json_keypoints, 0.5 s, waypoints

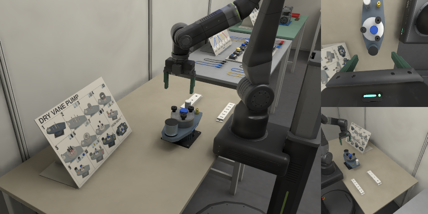R 342 119 283, 0 0 -100, -100 -9 0, 100. Base. Camera -133 1116 799, 43 -76 -48, -87 -50 1
{"arm": {"points": [342.6, 118.9, 403.3, 402.2, 124.1, 283.1, 282.3, 113.0, 283.5]}, "base": [0.0, 0.0, 0.000]}

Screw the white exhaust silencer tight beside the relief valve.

{"done": true}
